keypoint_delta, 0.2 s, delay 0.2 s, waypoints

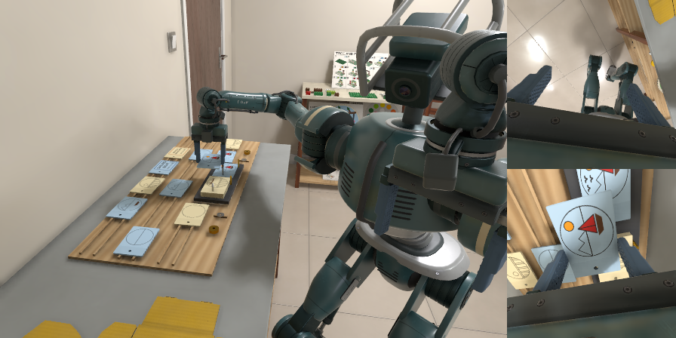R -134 461 1023, 0 100 -2, 99 0 -11, 73. L 212 252 315, 0 100 0, -61 0 79, 110. Base. Camera 560, 1 43 90, 100 -2 0

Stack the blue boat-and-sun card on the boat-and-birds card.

R528504536511500502492500503 L500500500 B500500500
